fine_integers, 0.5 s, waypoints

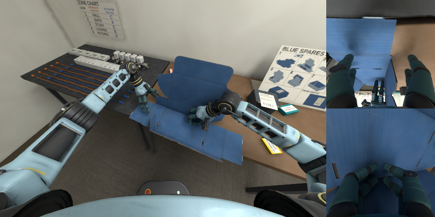R 446 -161 845, 25 34 -91, 24 88 40, 11, tips 19 -14 131, 19 14 131, -19 14 132, -19 -14 131. L 558 70 856, -22 -46 -86, 91 -42 -2, 112, tips 18 66 131, 19 -66 131, -19 -66 131, -19 66 131. Base. Head 0 52. Camera 129 0 1345, 62 0 -79, 0 -100 0
44588,-16101,84470,4258,28569,5692,1092,1870,-1351,13054,1857,1361,13121,-1857,1365,13153,-1857,-1418,13129,55831,6951,85622,23487,15135,-6518,11170,1846,6609,13114,1857,-6597,13102,-1857,-6614,13090,-1857,6640,13144,0,0,0,19,9017

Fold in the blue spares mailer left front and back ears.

44456,-16131,83630,4236,28567,5696,3007,1972,-3348,13453,1857,1358,13124,-1857,1334,13113,-1857,-1431,13134,49026,7108,85582,25014,13151,-6723,11170,1848,6605,13117,1857,-6600,13065,-1857,-6552,13083,-1857,6637,13102,-12,-1,2,26,9019
